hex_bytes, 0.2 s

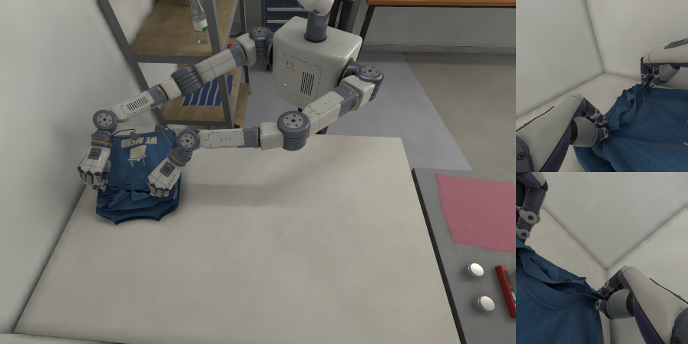R -550 754 431, -17 89 -42, -3 -43 -90, 0, tips 14 39 125, 21 52 126, 1 50 125, -12 47 122, -28 50 110. L -371 762 430, -46 89 -4, 41 25 88, 0, tips 15 -40 125, 22 -52 126, 2 -53 126, -13 -47 121, -27 -49 109. Base. Camera 1641, -2 84 54, 100 2 0

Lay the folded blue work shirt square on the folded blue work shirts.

7FF8177E87DA7F5824FFF80080080080080080080080080080080080080080080080C8027CF8327D6820FFF800800800800800800800800800800800800800800800800800800
